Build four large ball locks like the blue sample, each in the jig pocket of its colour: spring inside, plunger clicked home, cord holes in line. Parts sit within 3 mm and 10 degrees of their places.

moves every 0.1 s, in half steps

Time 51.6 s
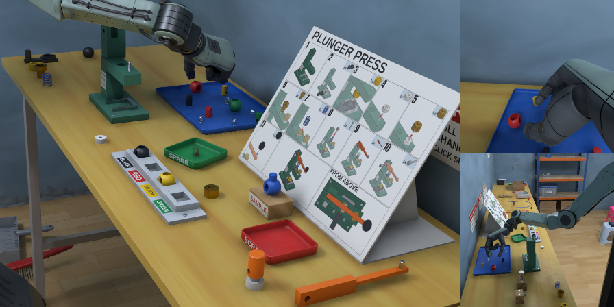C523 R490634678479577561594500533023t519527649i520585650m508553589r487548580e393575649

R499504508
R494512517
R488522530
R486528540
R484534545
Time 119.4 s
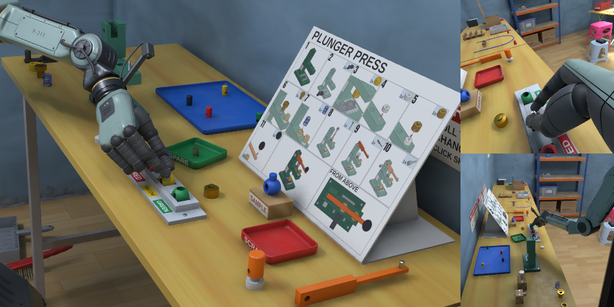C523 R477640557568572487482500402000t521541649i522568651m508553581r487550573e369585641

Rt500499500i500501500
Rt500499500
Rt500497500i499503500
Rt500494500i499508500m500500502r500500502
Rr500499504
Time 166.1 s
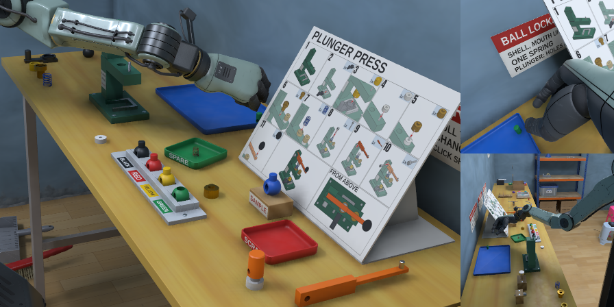C523 R516628628528563573593500464011t520535648i521577650m508553589r487548579e395587633

hold
hold
hold
hold
hold
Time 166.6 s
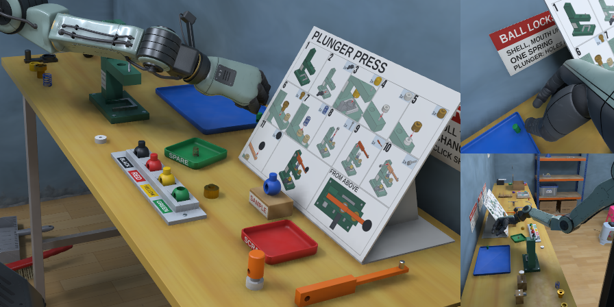C523 R517629628528563573593500464011t520535648i521577650m508553589r487548579e395590633

R503506508
R504512516500498500500
R510524529
R514532540502500500500
R517538546
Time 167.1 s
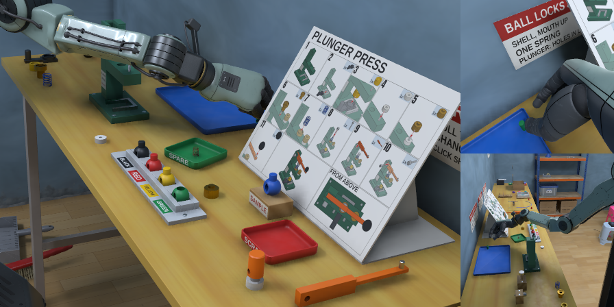C523 R519635635527562574594500465011t520535648i521577650m508553589r487548579e396589635

R517538546502500500500
R516538542502500498500
R513538536502500498500
R507532521
R503522510
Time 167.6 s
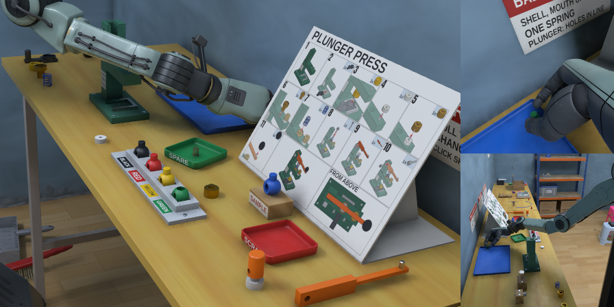C523 R522645644527561575594500466011t520535648i521577650m508553589r487548579e401587638

R500512502
hold
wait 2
Ri500497500
Rt500503500i501494500
Ri501494500
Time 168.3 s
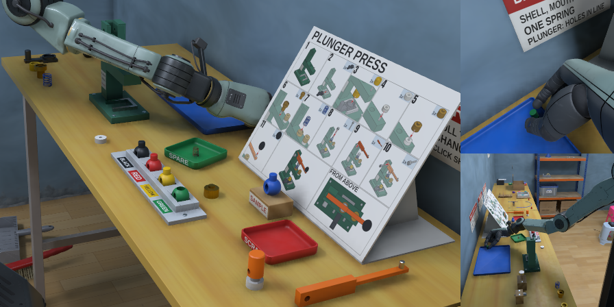C523 R522646644527561575594500465009t520536648i521574651m508553589r487548579e401586638

Rt500504500i501493500
Rt499504500
Rt499504500
Rt500501500i501496499
Rt500504498i501492497m500500498r500500499
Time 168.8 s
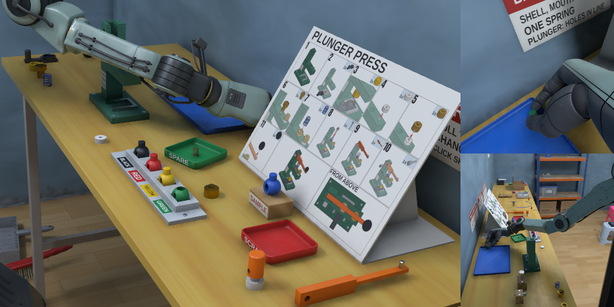C523 R522645644527561575594500465002t520540649i522569651m508553589r487548579e401586638

Rt501508497i502489496m500500496r500500496
Rt501510497
Rt501511497i501491497m500500496r500500496
Rm500500496r500500497
R500496500m500500496r500500497
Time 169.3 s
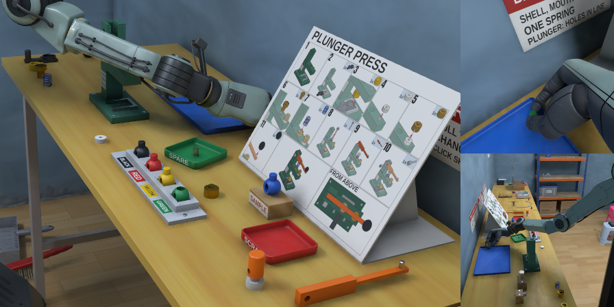C523 R522646644527561575594500465002t519539648i522567650m508553583r487548574e401586638

R500488500t502510497m500500496r500501497
R500478500
R497464492500508500500m500500497r500501497
R494452485498514502500m500500497r500501497
R486446472498518502500
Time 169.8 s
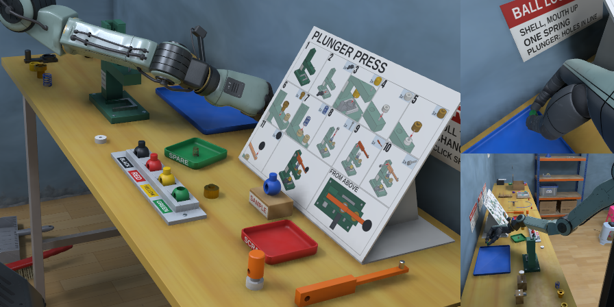C523 R522638643531561573592500460001t520540648i522567650m508553578r487550569e396591640

R478444445498522500500m500501498r500501498
R467452422500522500500
R459464411502520500500
R454478406500518500500
R454488404500516500500
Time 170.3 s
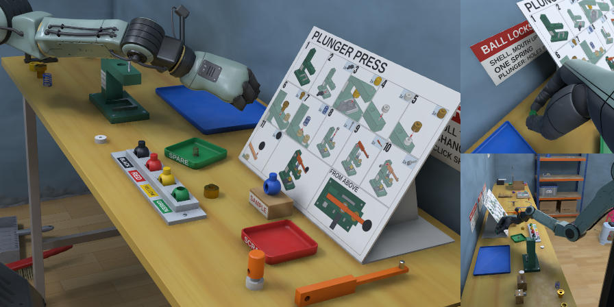C523 R513626621545562564582500443002t520540648i522567650m508554576r487551567e384598638

R452494404500514500500
R452496406500512500500
R452498404500512500500
R452500404500512500500
R454502404500512500500
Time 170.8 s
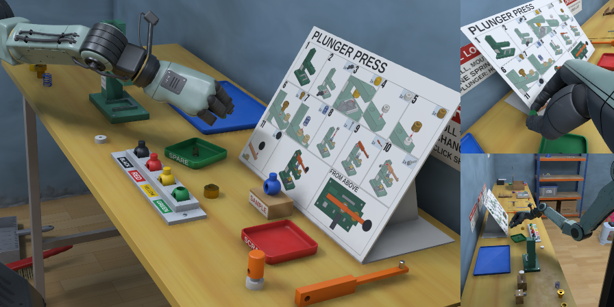C523 R502625597552562559575500434002t520540648i522567650m508554576r487551567e377599631

R454502404500510500500
R454502404498510502500
R454500404496510503500
R456500403496510503500
R456500403495512505500
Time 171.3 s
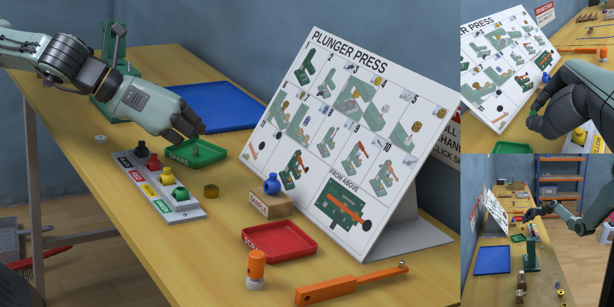C523 R488626567557563552567500426002t520540648i522567650m508554576r487551567e374597621

R458500403495512507500
R460500403491510509500
R461500409490508512500
R466498420490508514500
R474496435492508513500
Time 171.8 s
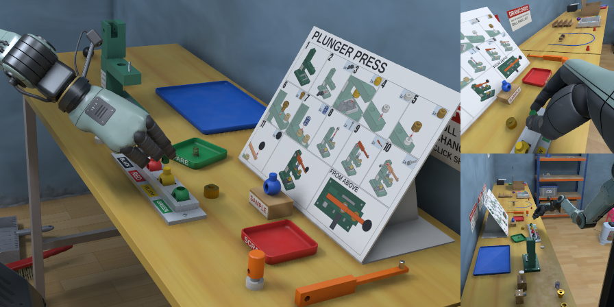C523 R477626542555572542561500420002t520540648i522567650m508554576r487551567e374590609

R484498456493504509500
R490498475495502507500
hold
hold
hold
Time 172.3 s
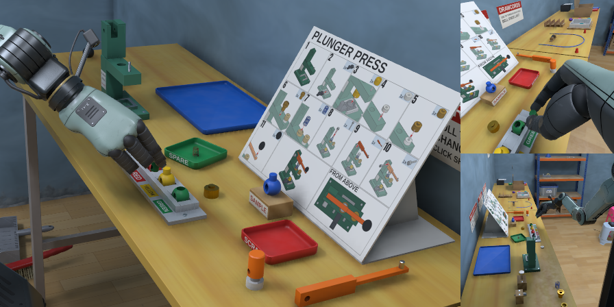C523 R474626535553576539559501419002t520540648i522567650m508554576r487551567e375587606

hold
R509506505
R518512512
R531520520
R540528527
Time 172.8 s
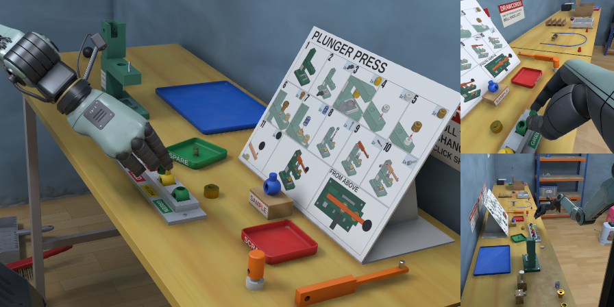C523 R478629537552576539559501419002t520540648i522567650m508554576r487551567e377587607

R538534525
R531536522
R518530512
R507520505
R502512502
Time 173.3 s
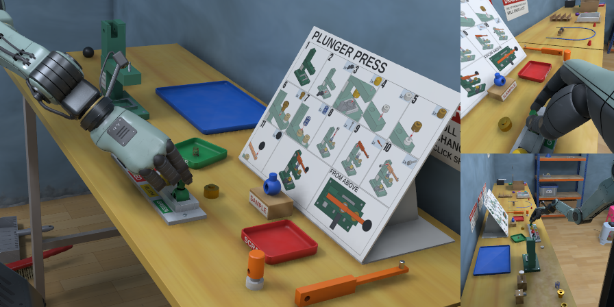C523 R485637542552576539559501419002t520540648i522567650m508554576r487551567e380586608

R503506504500502498500
R498504500506500489500
R493506497514500482500
R491508493515500478500t503510497m500500499r500501500
R493510495515500478500
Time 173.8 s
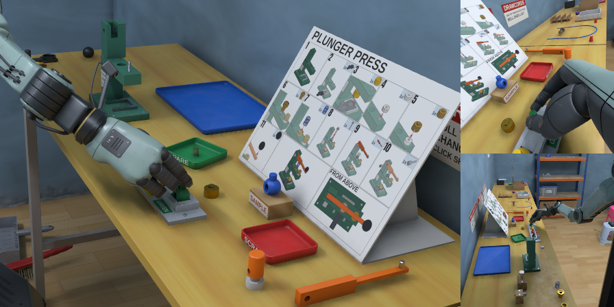C523 R485638542559568543559500419002t520540648i522567650m508554576r487551567e379585606

R495512497510500486500
R498512498
R498512500
R500508500
hold
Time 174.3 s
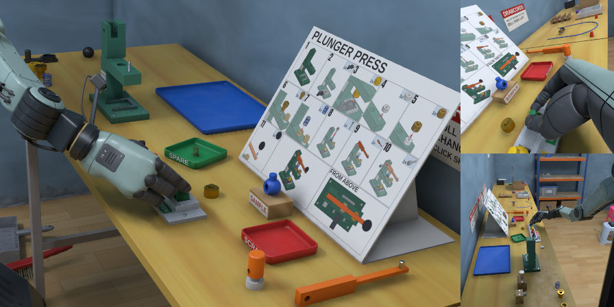C523 R485641541565560547559500419002t522540648i522567650m508554576r487552567e380582603

Rt500510498
R500504502
hold
Rt500507498i501494498
Rt500502499i500498499
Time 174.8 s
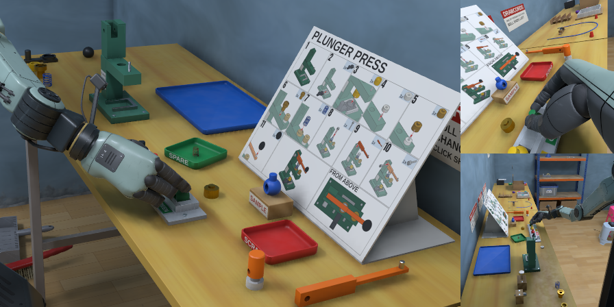C523 R485641541565560547559500419002t522539649i522567650m508554576r487552567e380582603

Rt500499500i500501500
hold
R500504502t500499500i500501500
Ri500501500
Rt500497500i499503500
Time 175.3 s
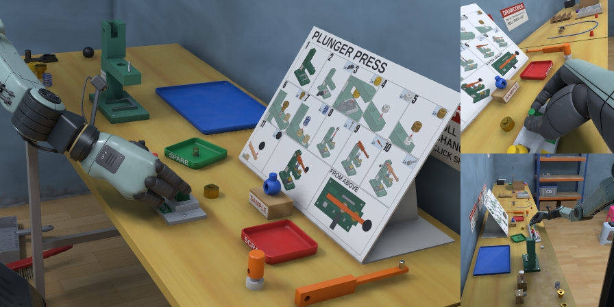C523 R485641541565560547559500419005t522537649i522569650m508554576r487552567e380582603

Rt500496500i499505500
Rt500497500
Rt499499500i499504500m500500502r500498504
Rt499501500i500503500m500498509r500497507
Rt499502500m500499506r500497508
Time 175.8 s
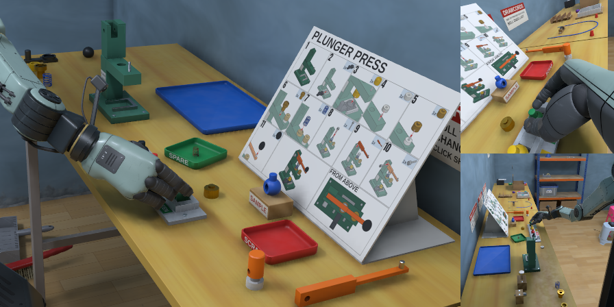C523 R485642541564560547559500419011t521534649i521575650m508553579r487550571e380582603

R500498500t499502500i500501500m500499509r500499507
R500490500t499501500m500500506r500500505
R498482500m500500506
R495474507
R492472511r500500501
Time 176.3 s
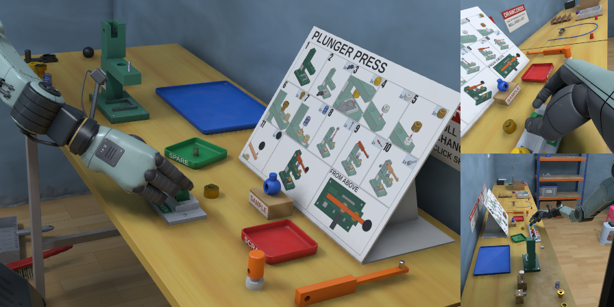C523 R484638542564560547559500419010t520536649i521576650m508552589r487549579e378585605

R487482520
R483496523
R486510518
R493518507
R498522502
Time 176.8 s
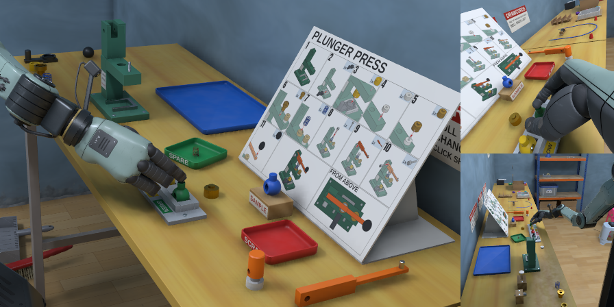C523 R481637546565560547559500419009t520536649i521576650m508552589r487549580e374590610

R500528502i499501500
R498534502
R499538504i498504501
R499538506i497505501
Ri496506502
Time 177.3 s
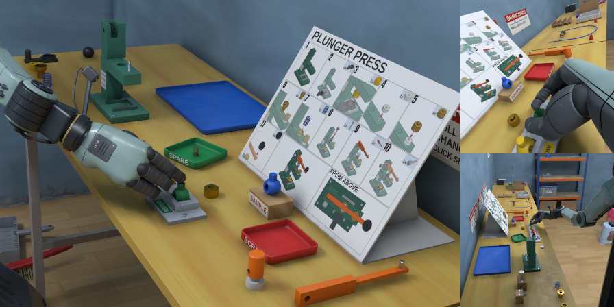C523 R481638545566559546559497419008t520536649i523573649m508552589r487549580e375589609

Ri496507502
Ri495508502
R497534507503500508500i495509502
R497526507i494510502
R497514507
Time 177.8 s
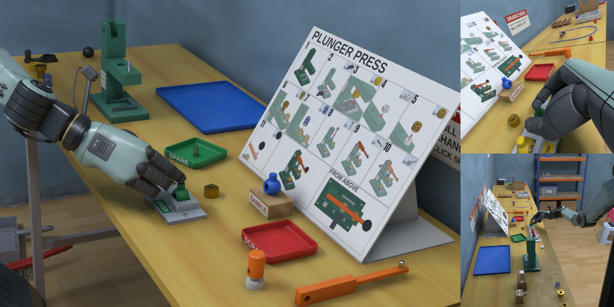C523 R481638545566559546559497419009t520536649i522574650m508552589r487549580e375590609

R497494505i495509501
R494472499i495508500
R479450483
R460440471i500496499
R451440467i501494499
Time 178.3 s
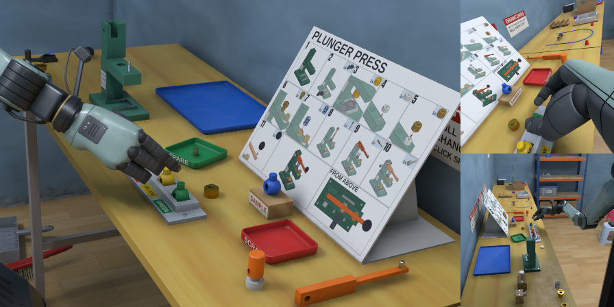C523 R476628542565561546558500419013t520536649i520583651m508552589r487549580e371592610

R450442465i501494499
R455446466
R460452471
R471464480
R482478488
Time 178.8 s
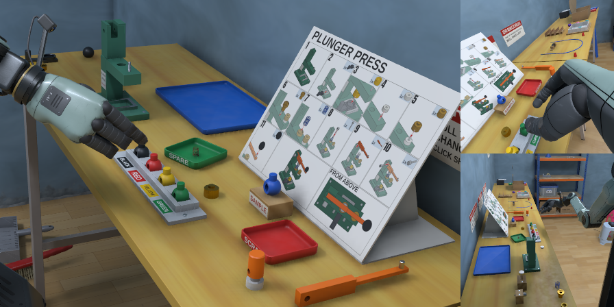C523 R465615534565561546558500419010t520536649i521577650m508552589r487549580e367591606

hold
R500498498
hold
hold
R493492497t500497500i500502500
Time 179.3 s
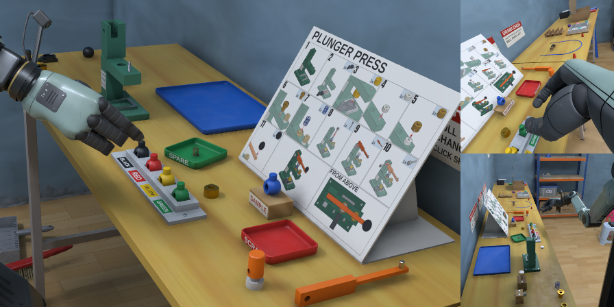C523 R464614533565560547559500419010t520536649i521577650m508552589r487549580e367590605

R487480492t499494500i499506500
R475458483498498502500t500491500i499509500
R467442479497494505500t500490500i499510500
R460440471t500489500i499511500
R459446470498502502500t500490500i500510500
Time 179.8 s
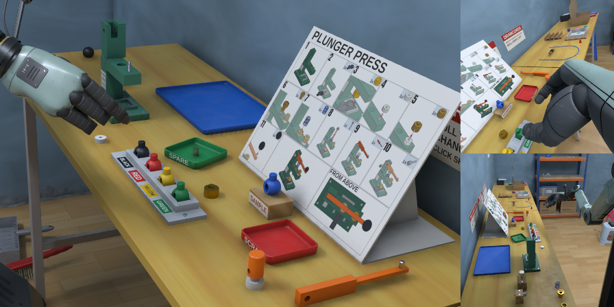C523 R457602529562562547560500420029t519523649i520589650m508552589r487549580e365587600

R468460476t500493500
R482476486500502500500i500503500
R491488493
hold
hold
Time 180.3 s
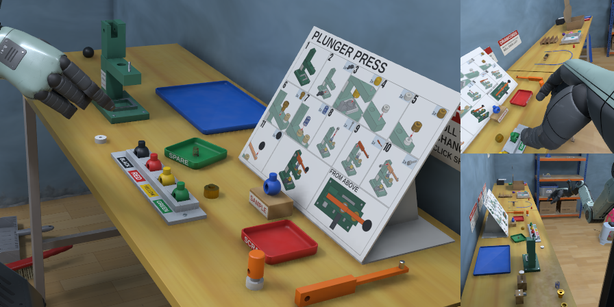C523 R452596525563563545559500419038t519517649i520596650m508552589r487549580e363586598

hold
hold
hold
hold
hold
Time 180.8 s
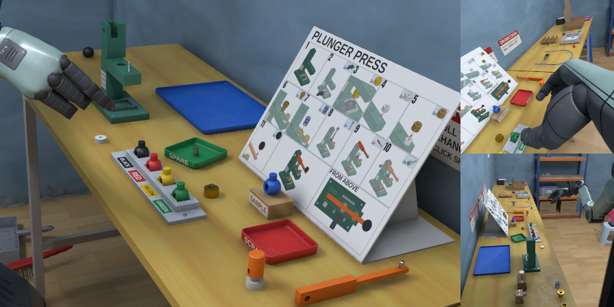C523 R452596525563563546559500419038t519517649i520596650m508552589r487549580e363586598

hold
hold
hold
hold
hold
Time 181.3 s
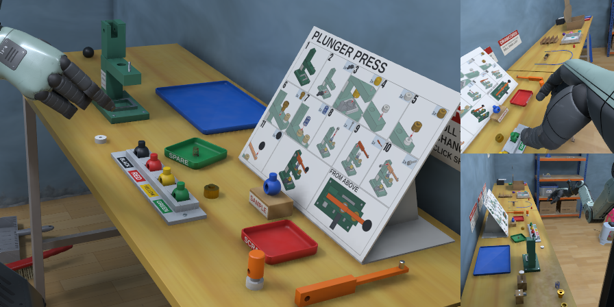C523 R452596525563563546559500419038t519517649i520596650m508552589r487549580e363586598

done
